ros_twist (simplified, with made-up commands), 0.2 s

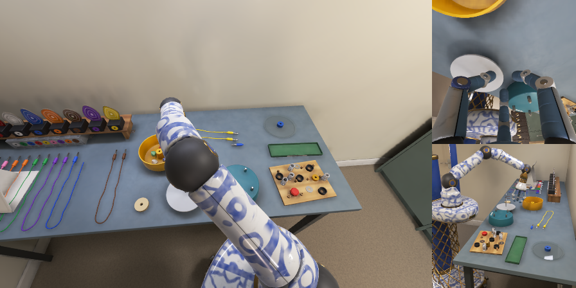R 364 410 110, -13 -20 -97, 53 -84 10, 34, tips 0 -25 147, 21 12 147, -22 13 147. Base. Head 19 52. Camera 11 176 753, 58 20 -79, 32 -95 0

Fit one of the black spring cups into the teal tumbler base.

twist: {linear: {x: 0.084, y: -0.215, z: 0.004}, angular: {x: 0.10, y: -0.03, z: 0.07}}
gripper: {position: 0.041}
thumb: {thumb_x: 0.000, thumb_y: -0.018, thumb_z: 0.000}
index: {index_x: 0.015, index_y: 0.008, index_z: 0.000}
middle: {middle_x: -0.007, middle_y: 0.005, middle_z: 0.000}
cmd_vel: {linear: {x: 0.000, y: 0.000}, angular: {z: 0.00}}
head: {pan: 0.00, tilt: 0.00}
